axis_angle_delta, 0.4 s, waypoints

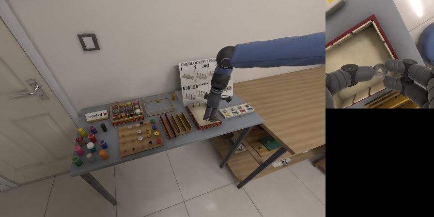R 710 -227 73, -1 1 -100, -97 24 1, 14, tips 0 -20 159, 15 16 160, -15 17 160. Base. Head 4 43. Camera 139 0 660, 72 6 -69, 7 -100 0

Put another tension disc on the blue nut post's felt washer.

position: 7.0 -13.3 0.0; rotation: -0.14 -0.09 -0.99 3.7; gripper: 0.0; thumb: 0.0 0.2 -0.2; index: 0.0 -0.3 -0.1; middle: 0.0 -0.3 -0.1
base: 0.0 0.0 0.0
head: -0.1 0.0
